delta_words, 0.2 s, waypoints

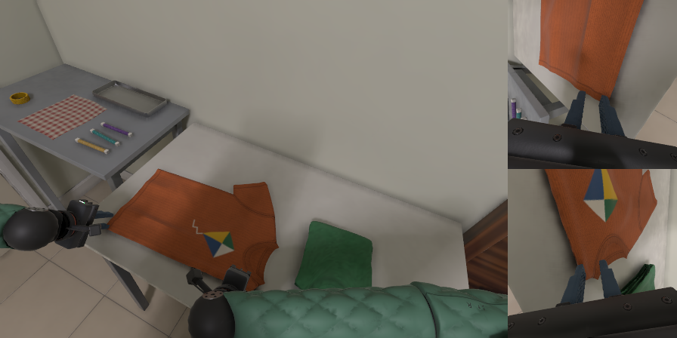R 26 665 253, 24 76 61, 28 -65 70, 24. L -366 669 413, 24 76 60, -28 65 -71, 24. Base. Camera 711, 6 71 70, 100 -9 0

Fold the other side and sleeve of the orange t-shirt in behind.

R right 5 up 25 away 20 tipnear 5 tipleft 2 open 4 L right 5 up 30 away 15 tipnear 5 tipleft 2 open 4 B500500500
